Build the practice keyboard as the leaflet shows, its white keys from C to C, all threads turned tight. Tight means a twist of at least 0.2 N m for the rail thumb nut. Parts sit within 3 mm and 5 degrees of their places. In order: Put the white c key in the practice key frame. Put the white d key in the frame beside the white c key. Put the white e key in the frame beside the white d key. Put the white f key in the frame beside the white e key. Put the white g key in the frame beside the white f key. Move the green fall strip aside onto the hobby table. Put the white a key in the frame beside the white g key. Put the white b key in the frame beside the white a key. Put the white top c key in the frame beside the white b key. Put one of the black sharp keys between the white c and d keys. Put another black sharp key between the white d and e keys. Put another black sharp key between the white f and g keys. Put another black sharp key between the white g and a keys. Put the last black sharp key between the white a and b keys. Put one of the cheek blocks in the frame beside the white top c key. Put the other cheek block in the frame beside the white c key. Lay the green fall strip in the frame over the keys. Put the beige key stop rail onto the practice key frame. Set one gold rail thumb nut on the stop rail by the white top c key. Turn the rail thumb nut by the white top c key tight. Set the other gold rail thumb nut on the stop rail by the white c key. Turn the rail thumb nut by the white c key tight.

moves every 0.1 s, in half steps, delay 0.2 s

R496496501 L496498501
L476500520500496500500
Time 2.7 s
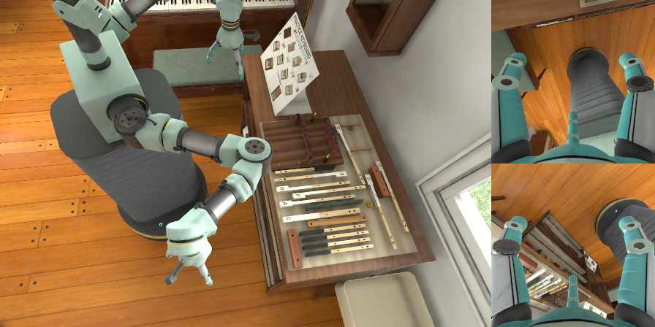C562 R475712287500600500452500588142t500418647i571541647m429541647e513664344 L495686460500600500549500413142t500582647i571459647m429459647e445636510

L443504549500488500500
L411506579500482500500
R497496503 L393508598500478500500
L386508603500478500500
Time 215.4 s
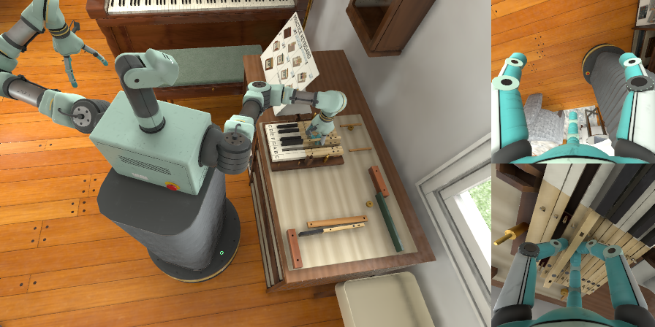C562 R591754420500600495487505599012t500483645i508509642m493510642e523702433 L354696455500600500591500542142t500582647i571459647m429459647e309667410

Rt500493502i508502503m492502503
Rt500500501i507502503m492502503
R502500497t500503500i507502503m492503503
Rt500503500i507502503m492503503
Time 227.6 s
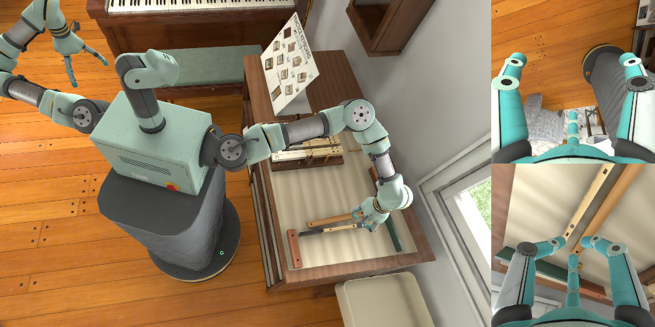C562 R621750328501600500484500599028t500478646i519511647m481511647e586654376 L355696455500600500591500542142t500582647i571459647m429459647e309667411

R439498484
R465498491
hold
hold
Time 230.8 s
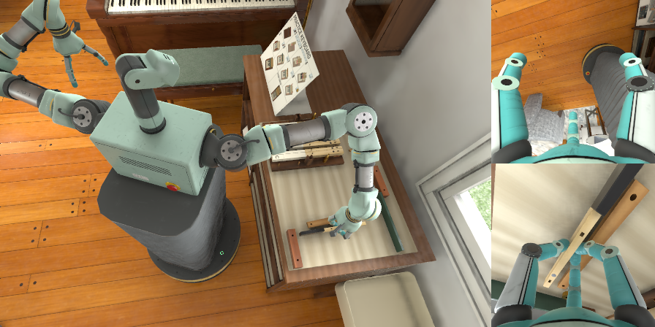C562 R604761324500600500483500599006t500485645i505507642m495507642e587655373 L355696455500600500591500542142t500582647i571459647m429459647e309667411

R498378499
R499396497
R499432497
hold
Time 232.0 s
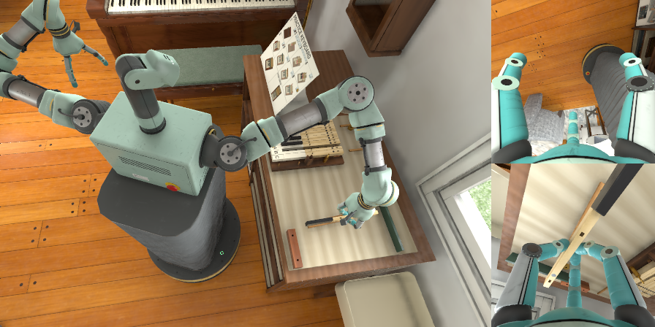C562 R604735329500600500484500599006t500485645i505507642m495507642e579641384 L355696455500600500591500542142t500582647i571459647m429459647e309667411

R476498649497500501500
R476498649
R476498649497502501500
R476500649e398518601
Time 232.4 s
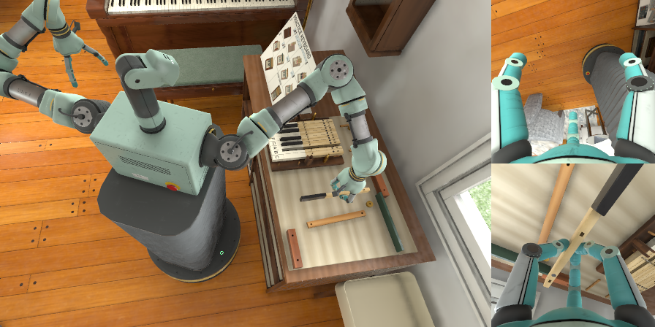C562 R601735352500600498485502599006t500485645i505507642m495507642e568641403 L355696455500600500591500542142t500582647i571459647m429459647e309667411

R476500649499502502500e398520591
R478500651499502502500e400524580
R478500651e400528573
R478500651497500501500e403532564
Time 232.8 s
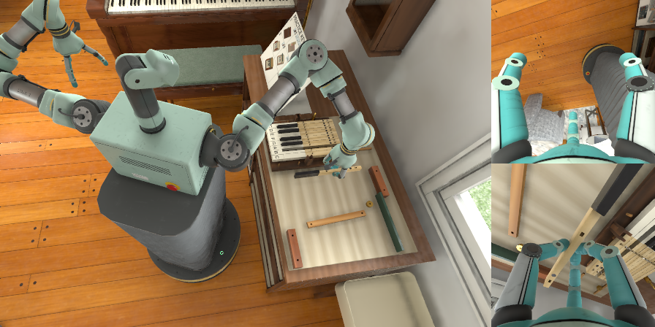C562 R597735379500600496486504599006t500485645i505507642m495507642e549645423 L355696455500600500591500542142t500582647i571459647m429459647e309667410

R479504646497500501500e409534555
R481520628
R484540602499502502500
R489564564
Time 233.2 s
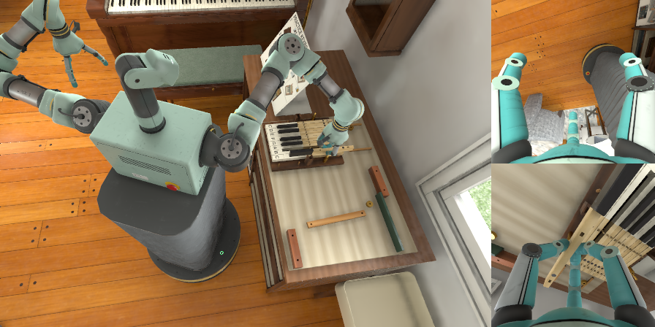C562 R594736399499600495486505599006t500485645i505507642m495507642e538648430 L354696455500600500591500542142t500582647i571459647m429459647e309667410

R495574533
R501560510
hold
hold
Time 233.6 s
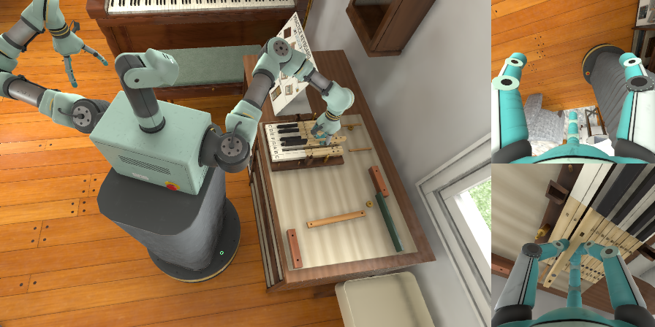C562 R592744413499600494487506599006t500485645i505507642m495507642e532657435 L354696455500600500591500542142t500582647i571459647m429459647e309667410

R499502497
hold
hold
R501498498
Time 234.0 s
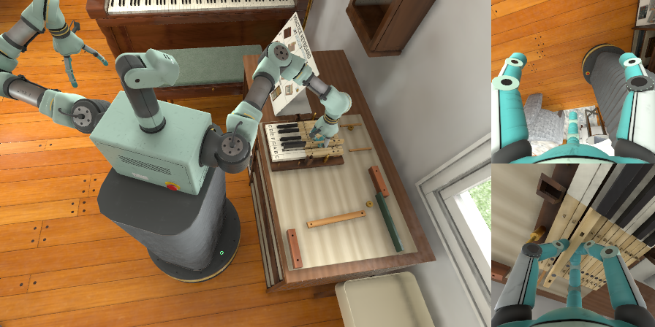C562 R592748413499600494487506599006t500485645i505507642m495507642e532661435 L354696455500600500591500542142t500582647i571459647m429459647e309667410

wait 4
R502498497
hold
hold
R502500497501500498500
R501504498
R501506498
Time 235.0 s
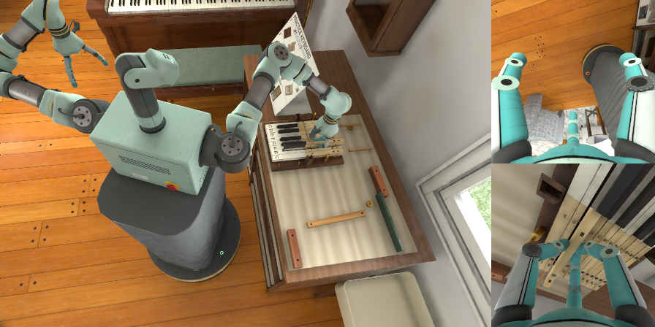C562 R592748413499600494487506599006t500485645i505507642m495507642e532661435 L354696455500600500591500542142t500582647i571459647m429459647e309667410

R501508498501500498500
R501510498
R501514498501500498500
R501520498
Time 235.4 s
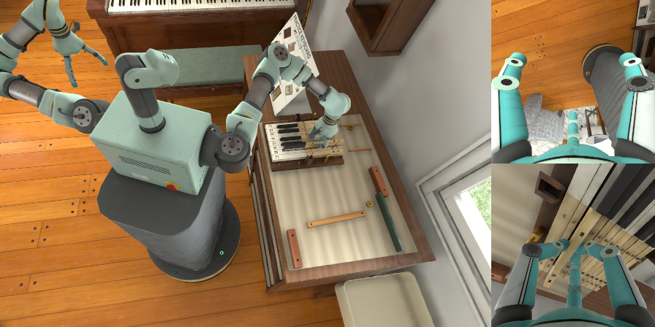C562 R592749413500600495487505599006t500485645i505507642m495507642e532662435 L354696455500600500591500542142t500582647i571459647m429459647e309667410

R501522498
R501516498m521483481
hold
hold
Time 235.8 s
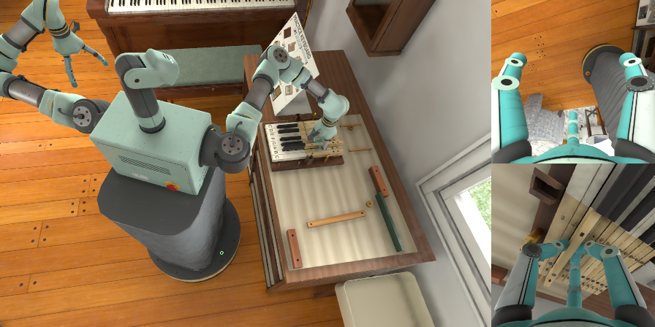C562 R592753413500600495487505599006t500485645i505507642m495507642e532665436 L354696455500600500591500542142t500582647i571459647m429459647e309667410

hold
hold
R502500497t500513494i488491492m512491492
Rt500501500i499500500m501500500
Rt500499500i501501500m499501500
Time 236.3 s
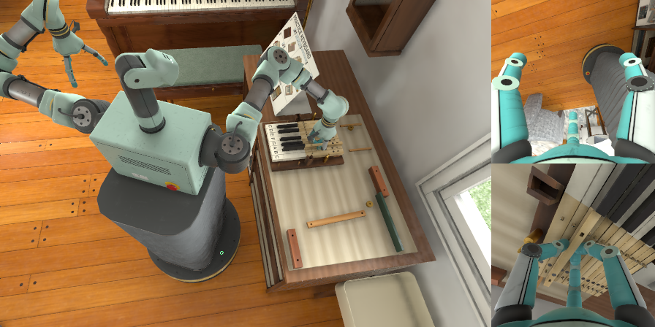C562 R592753413500600495487505599006t500485645i505507642m495507642e532665436 L354696455500600500591500542142t500582647i571459647m429459647e309667410

Rt500497500i502501500m498501500
hold
hold
Rt500499500
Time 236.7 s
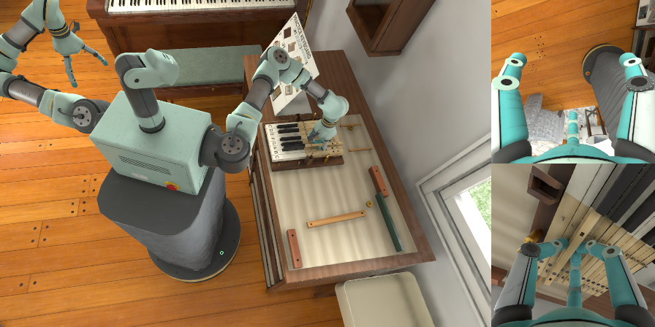C562 R593753413500600495487505599012t500483645i508509643m493509643e532665436 L354696455500600500591500542142t500582647i571459647m429459647e309667410

hold
Rt500499500
hold
Rt500499500
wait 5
Rt500494501i507503502m493503502
Ri510503502m490503502
Rt500493502i510503503m489503503
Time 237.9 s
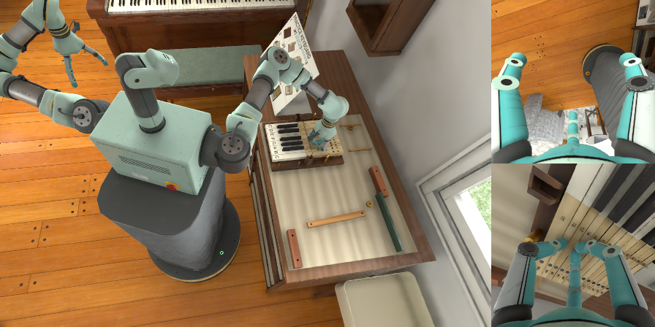C562 R593753413500600495487505599013t500481645i508509643m492509643e532665436 L354696455500600500591500542142t500582647i571459647m429459647e309667410

Ri508502502m491502502
Rt500499501i507501503m492502503
R501500498i507501503m492502503
Rt500502500
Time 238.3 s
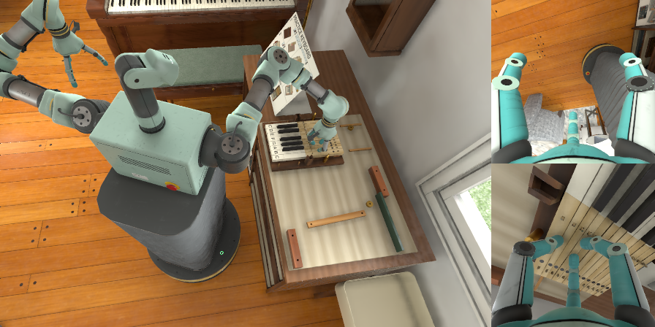C562 R593753413500600495487505599030t500474647i518511645m483511645e532665436 L354696455500600500591500542142t500582647i571459647m429459647e309667410

Ri506502502m493502502
hold
Ri506502502
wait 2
Ri504502502
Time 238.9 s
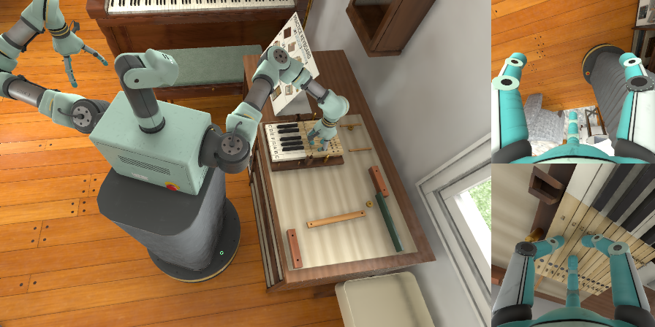C562 R593753413500600495487505599035t500476647i522512647m477512647e532665435 L354696455500600500591500542142t500582647i571459647m429459647e309667410

Rm497501502
Rm498501502
R499498497i503503501
R499464494e497468498
R497426486500502500500t500497500i505504501m496503501e494436494
R489410455500516500500t500491499i507504499m493505499
R478422416502534501500t500491500i505503499m495504499
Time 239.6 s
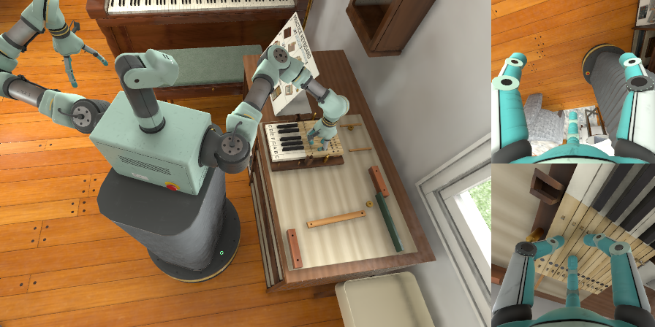C562 R592751413500600495487505599038t500476647i524514648m476513648e532664435 L354696455500600500591500542142t500582647i571459647m429459647e309667410

R468452381502548501500t500494500i502501499m497502499
R464478364502556501500
R463492359502558501500m500500499e550488475
R462498358502560501500e560490470
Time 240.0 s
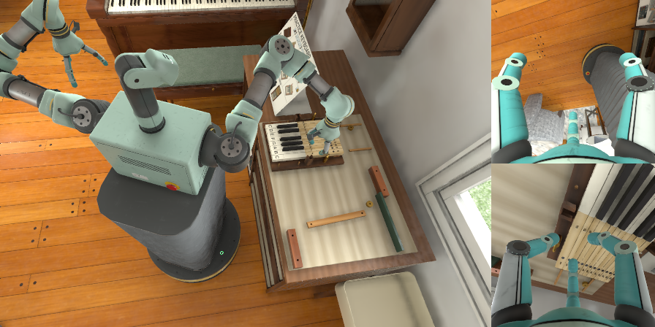C562 R589739401500600496504504600052t500467647i529517647m470517647e533653434 L354696455500600500591500542142t500582647i571459647m429459647e309667410

R461498355500560500500e570492462
R459500354500560500500
R462502353501558498500
R467504354501558498500
